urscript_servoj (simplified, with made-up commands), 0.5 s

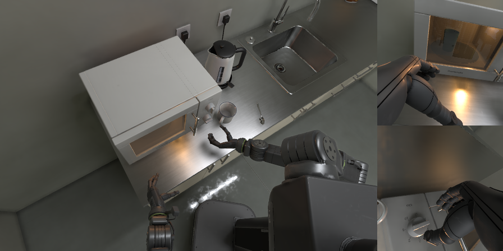R joints -59 4 21 125 141 3 120, 241 -415 96, 65 -76 0, 60 51 -61, 48, tips 13 9 105, 18 69 106, 4 70 105, -11 70 102, -23 72 92. L joints 60 23 -95 97 -129 19 -106, 417 -142 144, -38 -67 -64, -87 50 0, 81, tips 13 10 103, 18 -90 104, 3 -89 105, -11 -90 102, -24 -88 86. Torso joints 924. Camera 364 -9 931, 1 -44 -90, -99 -14 6
right: servoj([-1.0238, 0.0672, 0.3720, 2.1806, 2.4560, 0.0561, 2.0933])
right: rq_move(103)
right: set_thumb([0.013, 0.009, 0.105])
right: set_index([0.018, 0.069, 0.106])
right: set_middle([0.004, 0.070, 0.105])
right: set_ring([-0.011, 0.070, 0.102])
right: set_little([-0.023, 0.072, 0.092])
left: servoj([1.0431, 0.3966, -1.6587, 1.6885, -2.2596, 0.3244, -1.8541])
left: rq_move(0)
left: set_thumb([0.013, 0.010, 0.103])
left: set_index([0.018, -0.090, 0.104])
left: set_middle([0.003, -0.089, 0.105])
left: set_ring([-0.011, -0.090, 0.102])
left: set_little([-0.024, -0.088, 0.086])
set_torso([0.924])

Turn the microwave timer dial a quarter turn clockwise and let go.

halt
